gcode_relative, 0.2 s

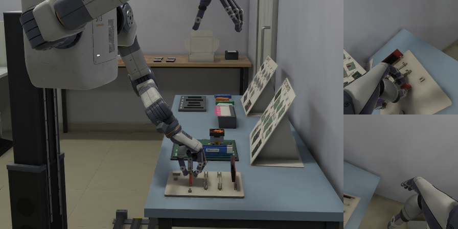R 451 17 1336, 0 0 -100, 100 0 0, 96, tips 15 -12 123, 21 106 124, 4 106 125, -13 107 122, -28 104 102. L 335 189 855, 0 0 -100, -98 -21 0, 17, tips 15 -31 125, 24 -63 126, 6 -63 125, -10 -40 66, -21 -39 60. Base. Camera 749 -1410 1431, -28 93 -23, 96 29 0

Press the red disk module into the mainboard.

T2 G91 G1 X0.1 Y0.2 Z-5.8 A0.0 B0.0 C0.0 S8.7
T2 M100 (thumb) 0.0 -1.4 0.0
T2 M100 (index) 0.1 3.0 -0.4
T2 M100 (middle) 0.0 3.1 -0.4
